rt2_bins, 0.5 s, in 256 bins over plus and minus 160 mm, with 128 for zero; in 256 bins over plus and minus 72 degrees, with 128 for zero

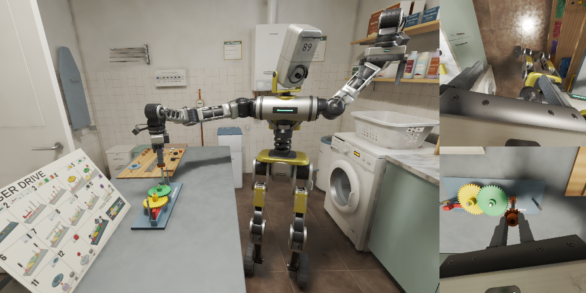R 490 -485 174, 0 0 -100, -86 -52 0, 21. L 229 332 466, 0 0 -100, 0 -100 0, 110. Base. Camera 1208 17 507, -90 -30 -32, -30 95 -3

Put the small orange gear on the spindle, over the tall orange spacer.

0 127 128 121 128 128 128 255 128 128 128 128 128 128 0 128 128 128
